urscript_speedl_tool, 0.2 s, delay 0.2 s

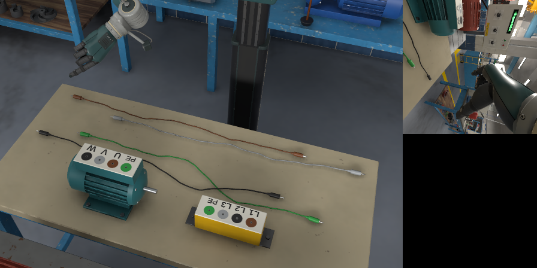R -361 889 1081, -79 59 14, -20 -4 -98, 72, tips 15 -12 123, 15 106 124, 6 43 74, -10 40 66, -21 39 60. Base. Camera 1163, 0 75 67, 100 0 0

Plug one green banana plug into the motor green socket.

speedl(in_tool([0.001, -0.027, 0.018, 0.12, 0.02, 0.06]), a=5)
rq_move(65)
set_thumb([0.000, 0.000, 0.000])
set_index([0.000, 0.000, 0.000])
set_middle([0.000, 0.000, 0.000])
set_ring([0.000, 0.000, 0.000])
set_little([0.000, 0.000, 0.000])
set_base([0.000, 0.000, 0.00])
